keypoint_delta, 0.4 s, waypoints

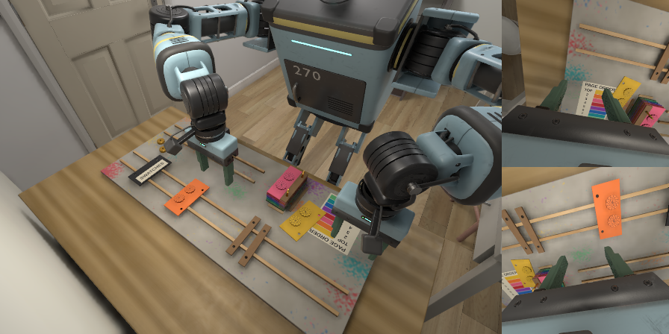R -91 454 424, 0 100 0, -80 0 60, 70. L 192 458 241, -1 100 -1, -79 0 62, 65. Base. Camera 561, -1 72 70, 100 2 0

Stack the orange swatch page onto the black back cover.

R422523503500500499500499499 L500499500 B500500500
